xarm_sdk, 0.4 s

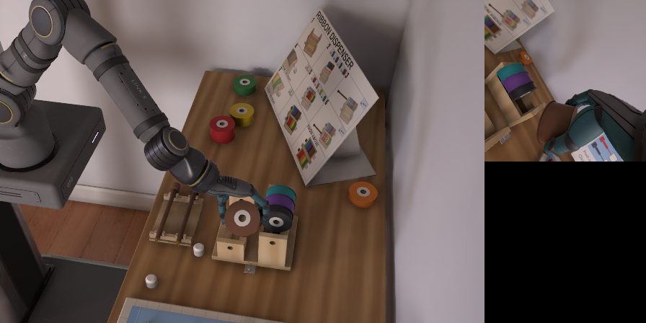R 597 -136 179, 20 -13 -97, 97 18 17, 62, tips 12 3 105, 19 77 106, 4 78 105. Base. Camera 724 -825 1024, -13 70 -70, 98 18 0
arm.set_servo_cartesian([597.1, -135.7, 178.6, 170.0, 9.4, 98.6])
arm.set_gripper_position(656)
arm.move_thumb(12.4, 2.8, 105.4)
arm.move_index(18.5, 77.1, 105.9)
arm.move_middle(4.4, 78.1, 105.3)
base.move(0.0, 0.0, 0.0)

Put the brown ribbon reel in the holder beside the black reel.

arm.set_servo_cartesian([614.1, -110.3, 208.6, 165.1, -9.8, 100.8])
arm.set_gripper_position(503)
arm.move_thumb(15.5, 45.7, 96.6)
arm.move_index(17.3, 46.6, 101.9)
arm.move_middle(4.3, 62.3, 103.4)
base.move(0.0, -0.1, 0.0)
